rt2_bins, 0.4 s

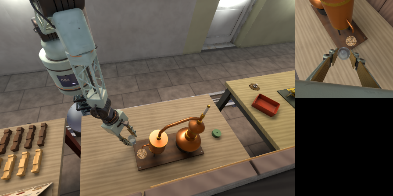R 661 383 112, 16 38 -91, 76 -63 -13, 49. Base. Camera 1067 343 1027, -60 19 -78, 24 97 5

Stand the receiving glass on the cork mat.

0 176 155 115 114 116 158 187 128 128 128
